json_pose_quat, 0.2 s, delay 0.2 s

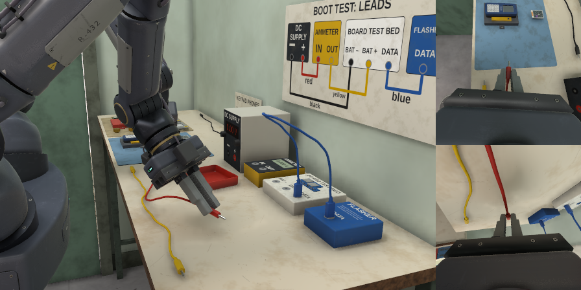R 415 -132 53, 44 -50 -74, 86 47 19, 10. L 399 281 80, 11 64 -76, 99 -14 2, 10. Base. Camera 215 -754 341, 32 91 -26, 94 -33 0
{"right": {"position": [0.415, -0.132, 0.053], "rotation": [0.343, 0.503, 0.787, -0.100], "gripper": 0.010}, "left": {"position": [0.399, 0.281, 0.080], "rotation": [0.218, -0.705, -0.619, -0.268], "gripper": 0.010}, "base": [0.000, 0.000, 0.000]}

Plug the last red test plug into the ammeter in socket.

{"right": {"position": [0.440, -0.089, 0.066], "rotation": [0.267, 0.560, 0.784, 0.023], "gripper": 0.000}, "left": {"position": [0.407, 0.270, 0.114], "rotation": [0.172, -0.764, -0.549, -0.293], "gripper": 0.000}}
